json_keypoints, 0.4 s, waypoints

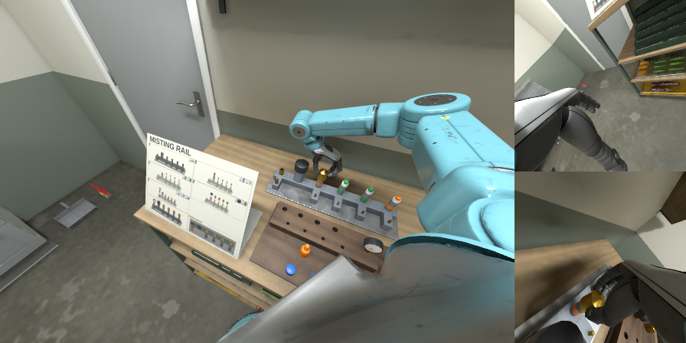R 385 -487 971, -8 0 -100, -65 -76 5, 30, tips 16 23 125, 24 68 125, 6 68 125. L 150 400 754, 0 0 -100, -100 0 0, 96, tips 15 12 123, 21 -106 124, 4 -106 125. Base. Head -30 46. Camera 116 -40 1438, 61 -35 -71, -50 -87 0
{"right": {"points": [395.0, -487.1, 1091.0, 401.5, -468.4, 970.0, 369.3, -506.5, 972.7], "thumb": [15.6, 22.7, 124.6], "index": [23.9, 67.7, 124.9], "middle": [5.6, 67.6, 125.0]}, "left": {"points": [150.0, 399.7, 873.5, 91.9, 399.7, 753.6, 207.9, 399.7, 753.5], "thumb": [15.2, 12.0, 123.1], "index": [21.2, -105.7, 124.2], "middle": [4.1, -106.2, 125.3]}, "base": [0.0, 0.0, 0.000], "head": [-0.520, 0.794]}

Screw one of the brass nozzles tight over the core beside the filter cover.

{"right": {"points": [393.5, -481.8, 1090.2, 379.4, -458.7, 969.6, 390.5, -516.6, 971.7], "thumb": [14.6, 18.7, 124.6], "index": [23.9, 72.7, 124.8], "middle": [5.6, 72.5, 125.0]}, "left": {"points": [149.7, 399.6, 873.6, 91.7, 399.6, 753.6, 207.7, 399.6, 753.6]}, "base": [0.1, 0.1, 0.000]}
